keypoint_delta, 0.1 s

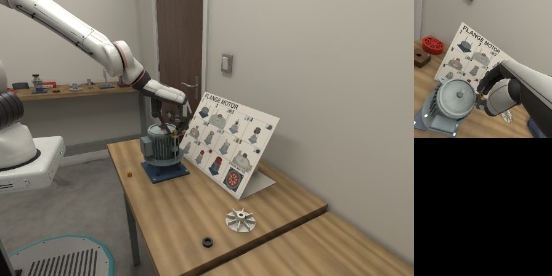R -110 317 779, 10 99 4, 91 -11 39, 22, tips 21 45 176, 34 88 178, 9 88 178, -14 55 91, -30 54 83. Base. Camera 512, 1 41 91, 100 -3 0

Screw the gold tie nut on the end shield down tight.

R503498496497500496498499512t500500501i500500500m500500500r500501501l500501501 B500500500
